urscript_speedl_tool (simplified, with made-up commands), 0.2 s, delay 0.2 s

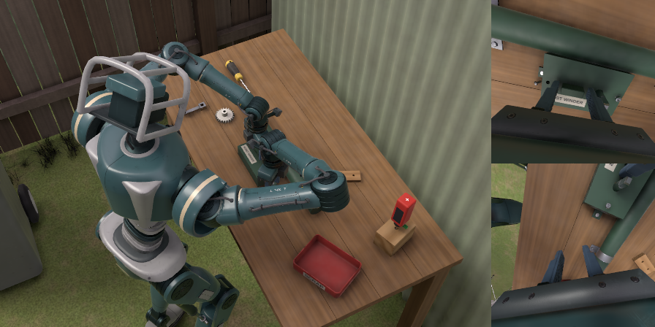R 41 1553 1097, 0 100 0, 50 0 87, 36. L -4 1617 1288, 0 100 1, 44 1 -90, 52. Base. Camera 1678, -2 80 61, 100 3 0

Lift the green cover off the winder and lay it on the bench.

right: speedl(in_tool([0.000, 0.000, 0.000, 0.00, 0.00, 0.00]), a=5)
right: rq_move(172)
left: speedl(in_tool([0.000, 0.000, 0.000, 0.00, 0.00, 0.00]), a=5)
left: rq_move(226)
set_base([0.000, 0.000, 0.00])
